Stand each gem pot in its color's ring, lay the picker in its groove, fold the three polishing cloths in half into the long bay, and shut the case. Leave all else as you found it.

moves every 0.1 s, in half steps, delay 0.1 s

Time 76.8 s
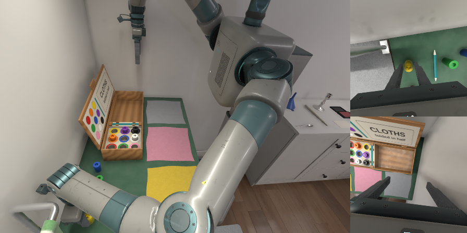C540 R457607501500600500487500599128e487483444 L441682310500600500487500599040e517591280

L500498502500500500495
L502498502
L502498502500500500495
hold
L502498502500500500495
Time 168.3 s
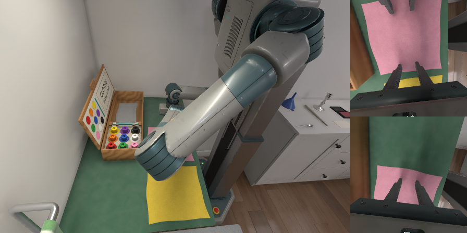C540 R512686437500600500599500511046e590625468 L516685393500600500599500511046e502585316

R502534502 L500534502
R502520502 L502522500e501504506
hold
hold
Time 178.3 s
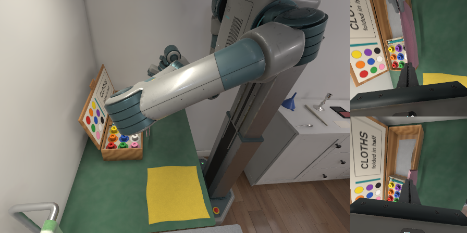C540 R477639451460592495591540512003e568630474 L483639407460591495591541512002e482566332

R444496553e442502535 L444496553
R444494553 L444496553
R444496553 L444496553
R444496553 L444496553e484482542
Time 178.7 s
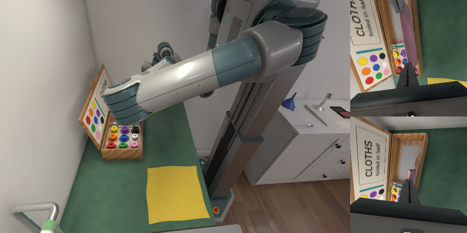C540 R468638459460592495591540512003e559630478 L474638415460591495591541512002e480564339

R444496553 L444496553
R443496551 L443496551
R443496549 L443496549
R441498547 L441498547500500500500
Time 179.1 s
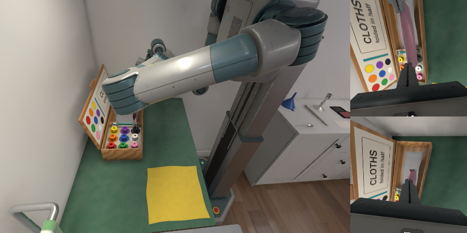C540 R459638467460592495591540512003e551630483 L465638423460591495591541512002e477562345

R441498547 L441498547
R441500547 L438498546
R438498546500500500500e441488531 L440498544502500498500
R438500544e439486531 L439500542
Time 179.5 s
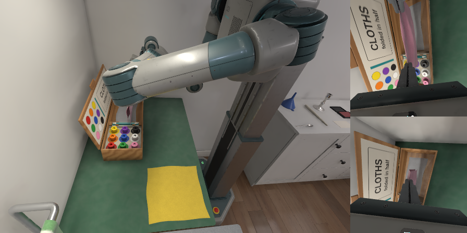C540 R450638474460592495591540512003e543628487 L456638431460592494591540512002e476560352

R437500542502500498500e437484530 L439500542502500498500
R437502542 L437502542
R439504540502502498500 L437504540502500498500
R438510538 L438512538
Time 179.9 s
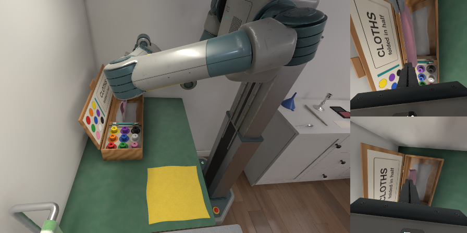C540 R440639481462592495591539512003e535626491 L446639437462592495591539512002e475559358

R444522534501500496500 L444524532501500496500
R449536529501500494500 L451538527503500493500
R461552519502500491500 L461552519502500491500
R471562510502500489500 L471562510502500491500e512526528
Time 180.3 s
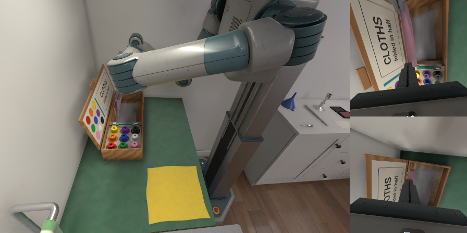C540 R431642487464593495592536512003e527624494 L436642443464593495592536512002e475560365

R480570502502500489500 L480568502502500489500e514528526
R485568499502500489500 L485570499502500489500
R489558498502500491500 L489560498502500491500
R493544497501500494500 L493546497503500493500
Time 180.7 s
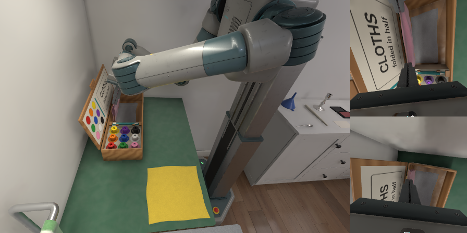C540 R426652488470595496594531513003e525623494 L432652444470595495594531513002e477564369

R498526498501500496500
L500512498
L502502498
hold
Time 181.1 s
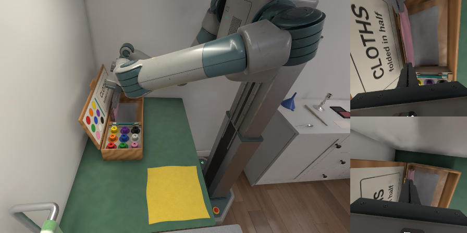C540 R425658488473596496595528513003e524623493 L431658444473596496595528513002e479567371

hold
hold
hold
R502498498
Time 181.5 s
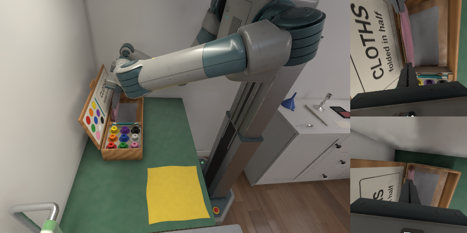C540 R425658488473596496595528513003e524623493 L431658444473596497595528513002e479567371

R503498495 L503496495
hold
hold
hold
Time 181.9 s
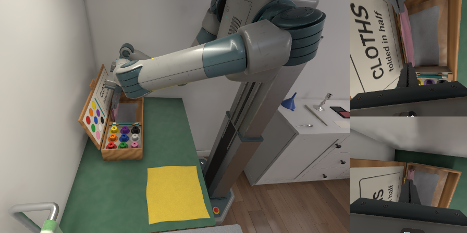C540 R425658488473596496595528513003e524623493 L431658444473596496595528513002e479567371

hold
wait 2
R504504499 L504506499
R506512499 L506512499
R512520499 L514522499
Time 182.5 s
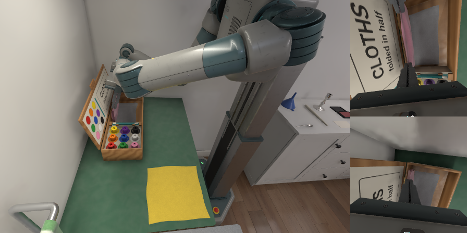C540 R425659488473596496595527513003e524623493 L431659444473596496595528513002e479567371

R518524500 L520524500
R525524503 L529526500
R531522502 L531524502
R535522503 L533522501
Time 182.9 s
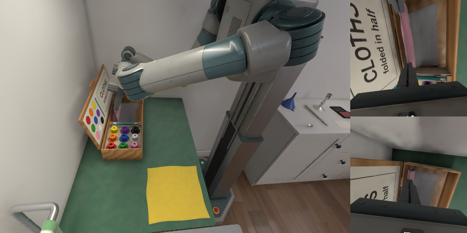C540 R428663488473596496595527513003e527624493 L434663444473596496595527513002e480570371

R535522503 L535522503
R535522503e533508509 L537522502
R535522503 L537522502
R535520503 L535522503
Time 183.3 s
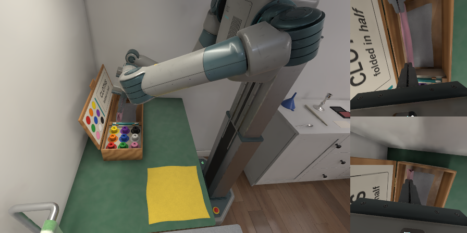C540 R433666488473596496595528513003e532626493 L439666445473596497595528513002e481573371

R535522503 L535522503
R533522503 L535522503
R535524503 L535524503
R533524503500500498500 L533524501500500498500
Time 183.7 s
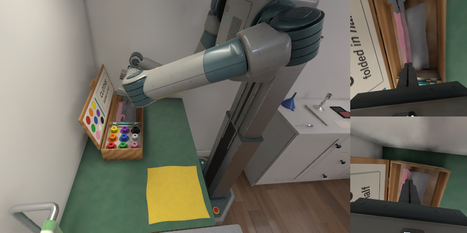C540 R438670489473596496595528513003e538627495 L444670446473596497595528513002e483576371

R533526503 L533526501e509512506
R531526504 L531526502
R531526502502500498500 L531528502
R533528501 L531528502502500498500
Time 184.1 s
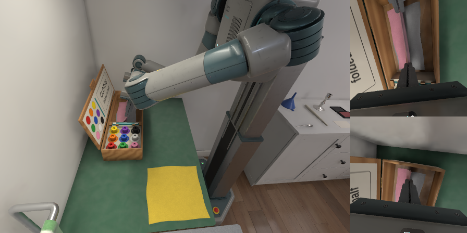C540 R442674490473596496595527513003e543628495 L448674446473596496595527513002e484578371

R531528502 L531528502
R531528502 L531526502
R529528502 L531528502
R529528502 L531528502
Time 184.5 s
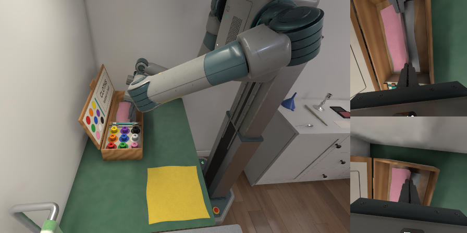C540 R447679490474597497596526513003e548628495 L453679447474597497596526513002e486581372

R527528502 L527528502
R525524503 L523524501
R519518502 L518518500
L512510499
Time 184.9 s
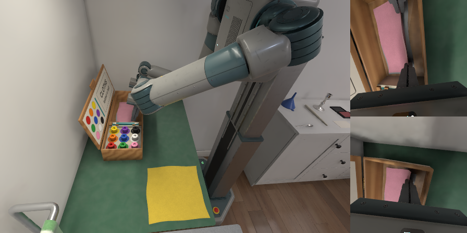C540 R451683491474597497596526513003e552629495 L457683447474597497596526513002e489584373

R508504498
hold
hold
hold
hold
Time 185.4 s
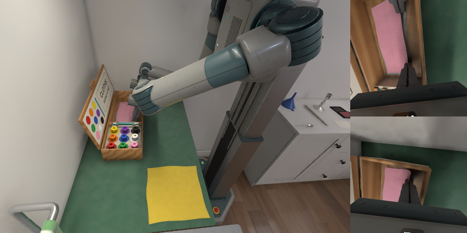C540 R452684491474597497596526513003e554629495 L457684447474597497596526513002e489585373

R502498500500500500514 L502498500500500500514
hold
hold
hold
L503498497
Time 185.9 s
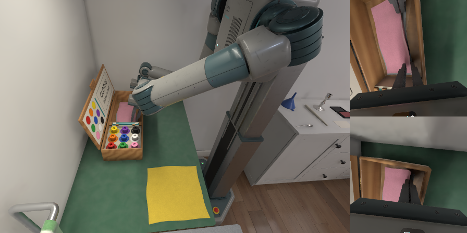C540 R452684491474597497596526513003e554629495 L457684447475597497596526513016e489585373

hold
hold
hold
hold
